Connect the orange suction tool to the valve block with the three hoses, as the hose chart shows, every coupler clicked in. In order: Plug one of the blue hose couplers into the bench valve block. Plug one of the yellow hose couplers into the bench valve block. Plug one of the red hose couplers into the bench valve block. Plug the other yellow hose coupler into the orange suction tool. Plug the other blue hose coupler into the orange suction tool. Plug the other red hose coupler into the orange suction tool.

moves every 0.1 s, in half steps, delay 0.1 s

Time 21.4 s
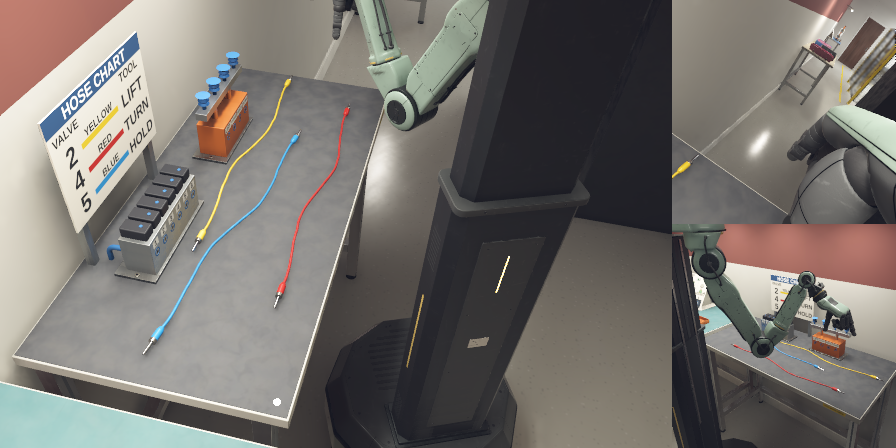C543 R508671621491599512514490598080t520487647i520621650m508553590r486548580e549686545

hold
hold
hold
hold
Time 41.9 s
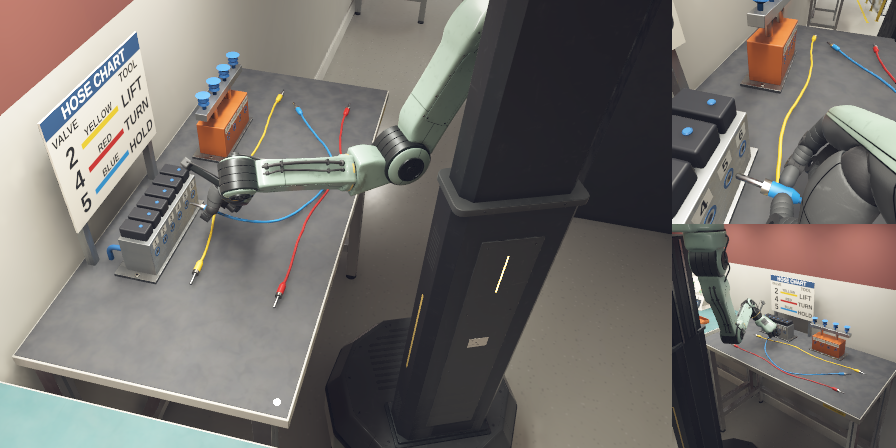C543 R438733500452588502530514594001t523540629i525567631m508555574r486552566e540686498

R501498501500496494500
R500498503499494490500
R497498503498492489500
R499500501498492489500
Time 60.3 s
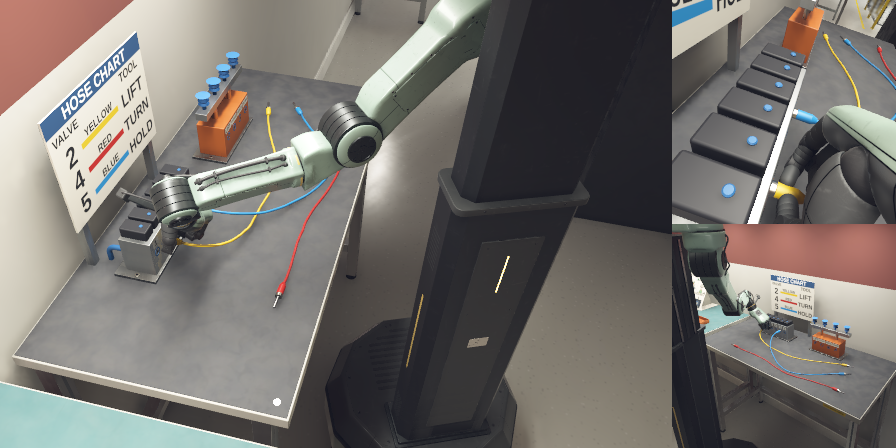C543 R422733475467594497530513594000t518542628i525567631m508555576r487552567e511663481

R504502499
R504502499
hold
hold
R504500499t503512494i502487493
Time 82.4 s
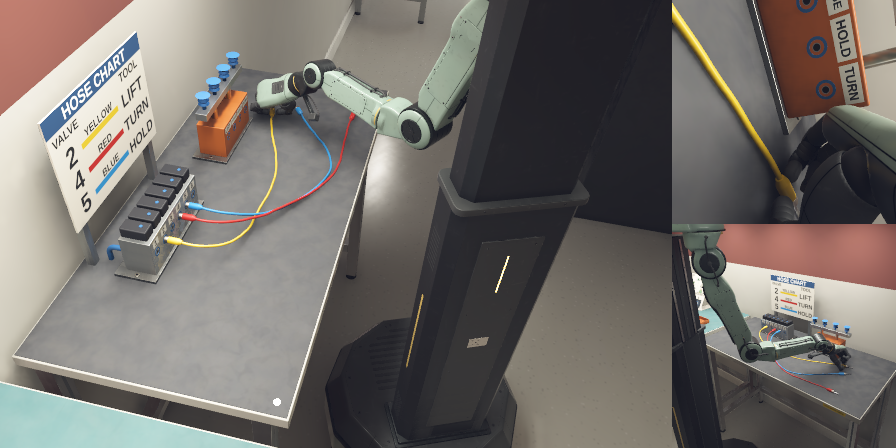C543 R463745623494582558400496496006t522538628i524574630m508552590r487549580e557691535

Rt500502500i500495500
R501502501i500495500
Rt500501499i500498499
Rt501510494i502490494m500500497r500500497
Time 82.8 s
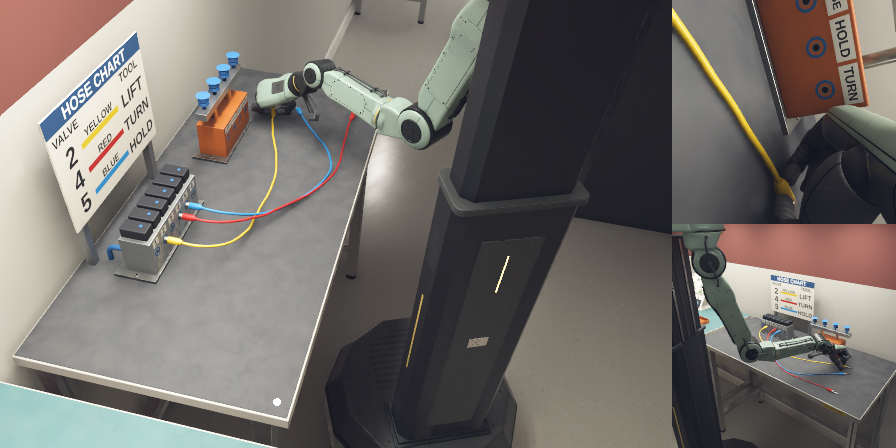C543 R463745623494582558400496496002t522540629i524570631m508552590r487549580e557691535

Rt503520489i504483488m500499496r500500496
Rt503523487i504479486
R500500500m500500496r500500496
R500484500t504524487i505478486m500500496
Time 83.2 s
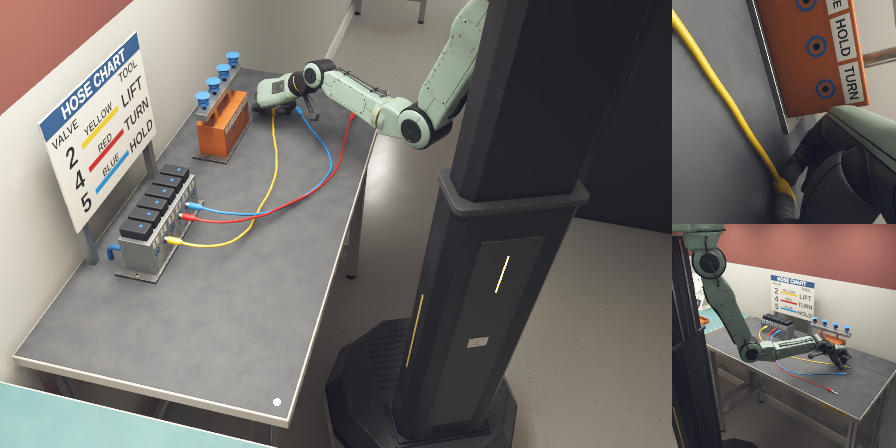C543 R463745623494582557400496496001t522540628i525569630m508551586r487549576e557691535

R501464499m500500496r500500497
R506446486500496500500t503521489i503480488m500500496r500501497
R514440465500490500500t503517491i503483490m500500496r500501497
R525452439499476501500m500500496r500501497
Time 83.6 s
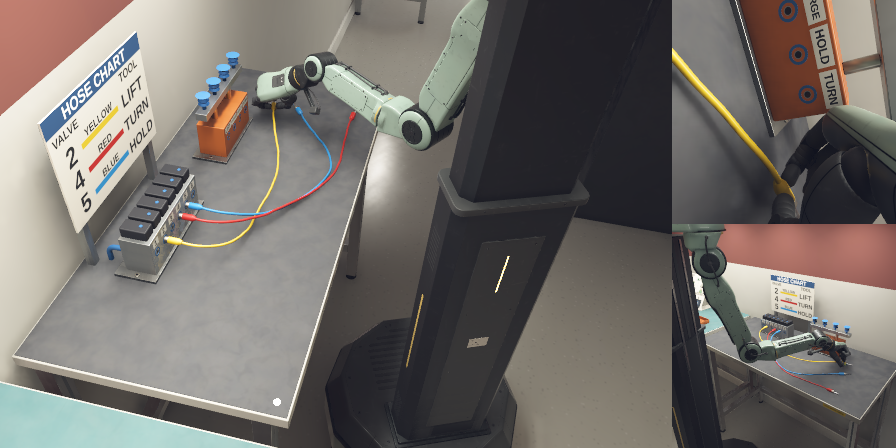C543 R464738621494582557400496495001t522541628i524569631m508552581r487549573e558691534

R533474418496462501500t503519489i503481488m500500497r500501497
R528488409496456501500t504521488i502479486m500501498r500501497
R517494409496454501500t504523486i502477484
R505498422494454503500m500502499r500501498
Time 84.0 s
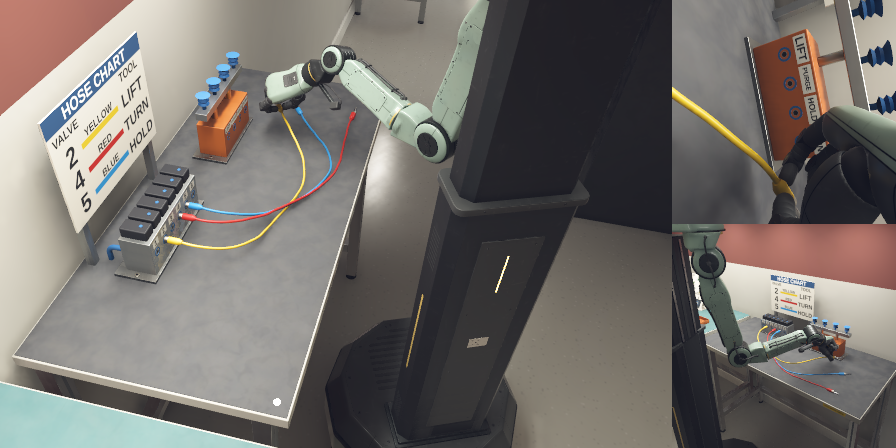C543 R469731605479582553405495470000t521541628i526569631m508552577r487550569e567694525

R498500439493452501500i504477484m500502499
R494500449493450501500
R489498450494452503500
R487498447496452501500
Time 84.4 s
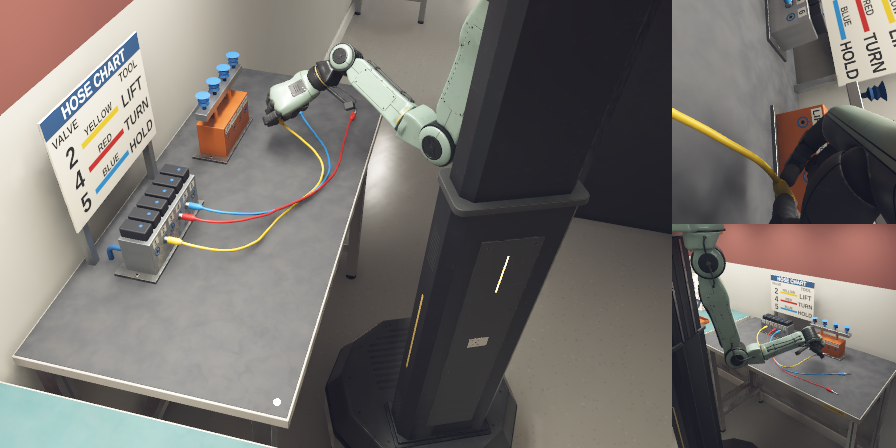C543 R468730589461583539422492438001t521541628i525569631m508554576r487551567e568694525

R484498444494450500500
R483498445493450501500
R481498450493452501500
R482498460496454501500
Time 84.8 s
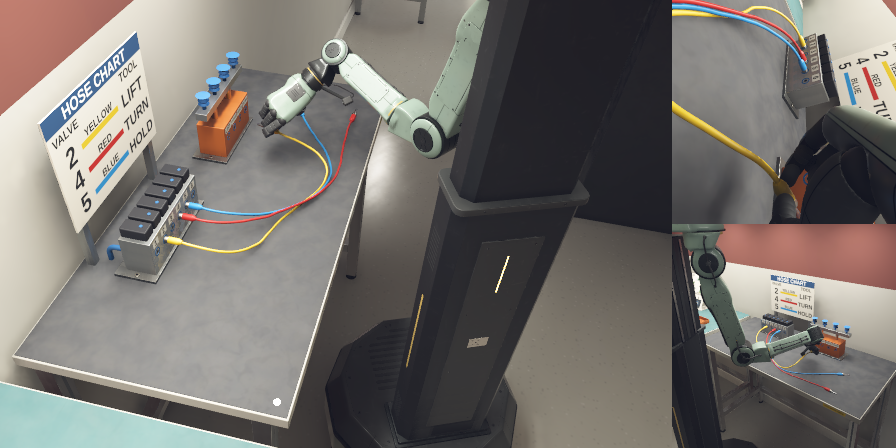C543 R465730576449584520449489415001t521541628i525569631m508554576r487551567e563693530

R483500472496458501500
R473502479496472501500t506524486
R460504480497486500500
R458506487t505521488i504480486m500500499r500501500
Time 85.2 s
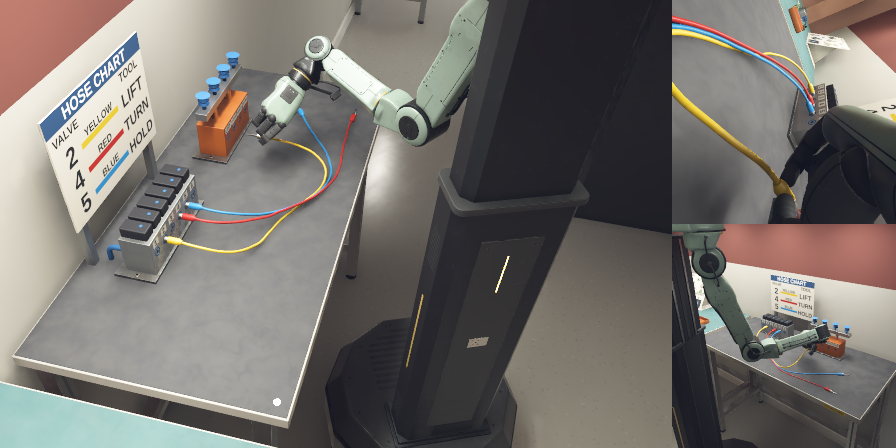C543 R460730568445583502476486404001t521541629i525569631m508554576r487551567e555689537

R465506497t505519489i504481487
R477504502t505522488i504479486
R489502502t505524486i505477484
R496500501t505523486i505478485
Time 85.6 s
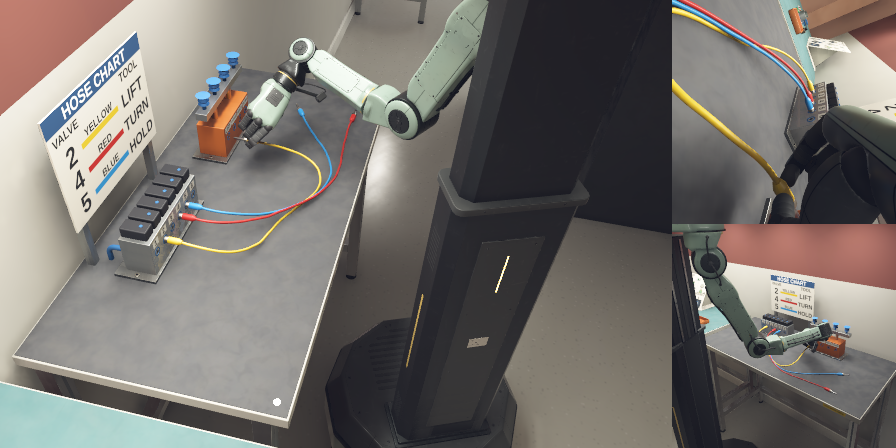C543 R452732567445584500478486403002t522541629i525569631m508554575r487552567e549687540

R499498501t504520489i504482488
Rt503516492i503486491m500501498r500501498
R500500500t502511494i502490494m500501499r500500499
hold
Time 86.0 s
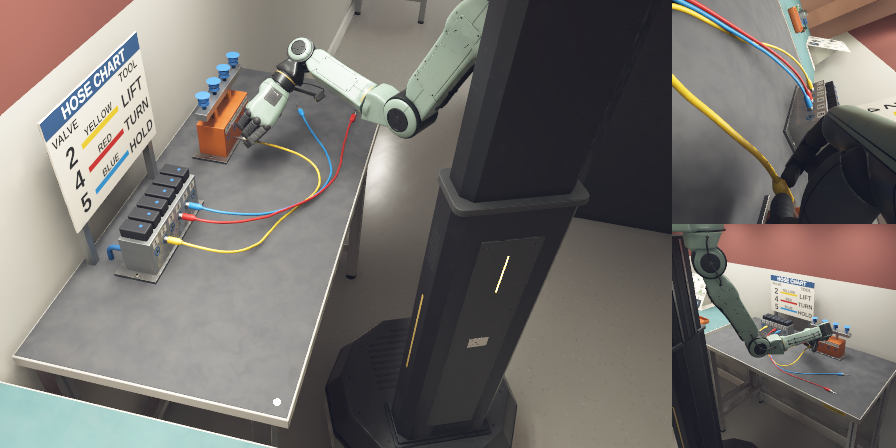C543 R451731567445584500478486403002t523540629i524569631m508555574r487553566e549687540

Rm500499501r500500501
hold
hold
hold
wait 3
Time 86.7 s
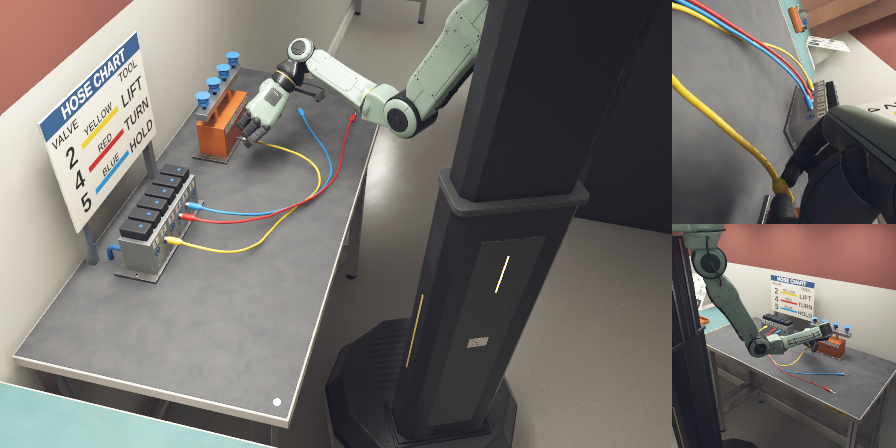C543 R451732567445584500478486403002t524540629i524569631m508554574r487553567e549687540

R497498500
R493496501
R491498502
R489500502
R489500502
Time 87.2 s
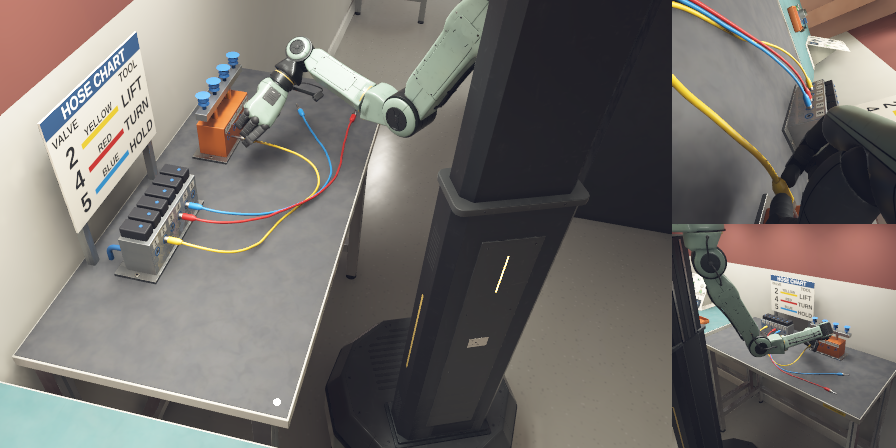C543 R450731567445584500478486403002t524540629i524569631m508554574r487553567e548686541

R489498502
R491498502
R491502502501498504500
R494502503t501512494m500500501r500499501
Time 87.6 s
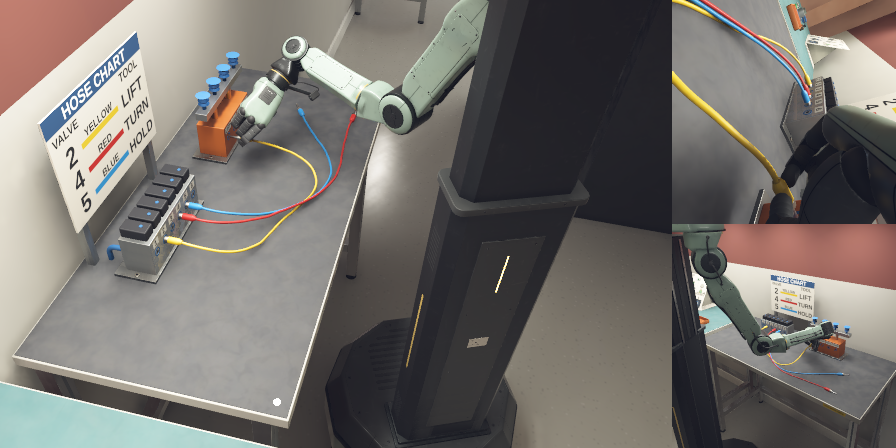C543 R448731568445584500478486403002t524540629i524569631m508554574r487553567e546685542

R499500501500500503500
hold
hold
R499500501
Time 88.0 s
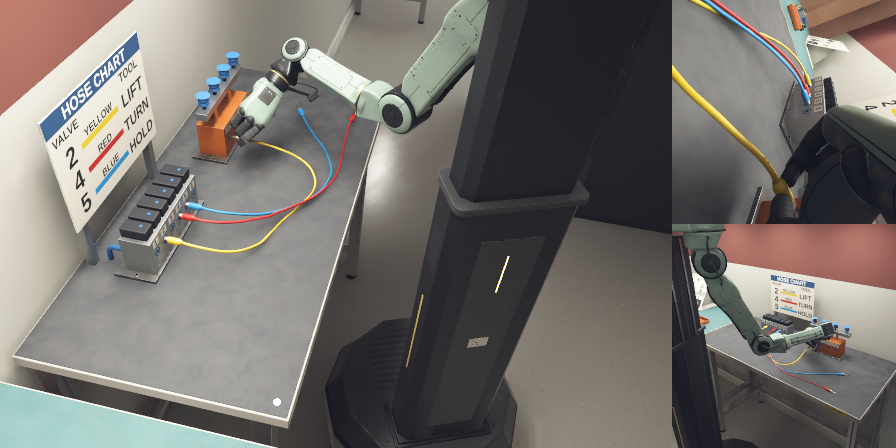C543 R447731568443582500479486403002t523540629i524569631m508554575r487552568e546685542

hold
R497500500
R497500500
R496500501
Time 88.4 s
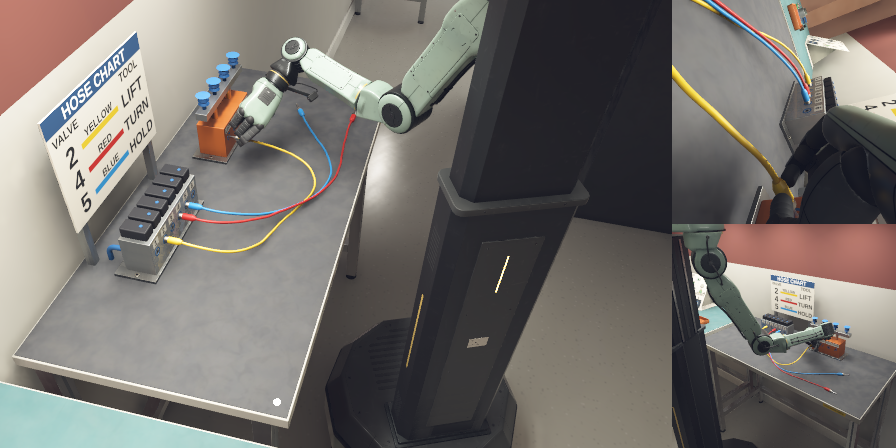C543 R446731568443582500479486403002t523540629i524569631m508554575r487552568e546685542

hold
R496500501t502514493i503487493
R494500503t502517491i503485491
R494500503t502519489i503483489
